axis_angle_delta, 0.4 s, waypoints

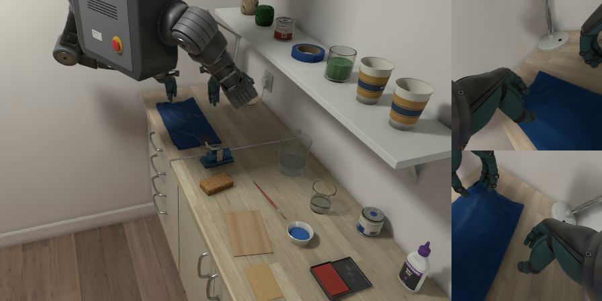R 471 66 83, -18 -24 -96, 56 78 -29, 42, tips 15 18 124, 21 75 125, 4 75 125, -13 76 121. L 366 227 81, 7 -11 -99, -80 -60 1, 42, tips 15 -18 124, 21 -75 126, 4 -75 125, -13 -76 122. Base. Camera -731 -1035 958, 63 53 -57, 67 -74 6

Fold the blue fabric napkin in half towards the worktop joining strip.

right position: 0.0 0.2 0.0; rotation: -0.94 0.14 0.32 0.1; gripper: 4.2; thumb: 0.0 0.0 0.0; index: 0.0 0.1 0.0; middle: 0.0 -0.1 0.0; ring: 0.0 -0.1 0.0
left position: 0.0 0.2 0.0; gripper: 4.2; thumb: 0.0 0.0 0.0; index: 0.0 0.0 0.0; middle: 0.0 0.1 0.0; ring: 0.0 0.0 0.0
base: 2.2 4.5 5.4
